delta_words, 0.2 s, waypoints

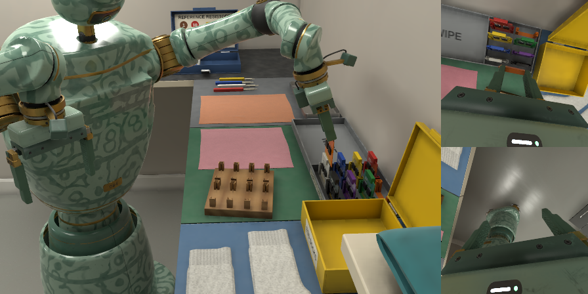R -290 410 676, 0 100 0, -69 0 -72, 110. L 227 425 895, 34 94 0, -1 1 -100, 39. Base. Camera 595, -1 46 89, 100 2 0

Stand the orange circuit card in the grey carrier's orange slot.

R right 0 tipaway 0 L right 50 down 1 near 12 ccw 1 close 8 B500500500
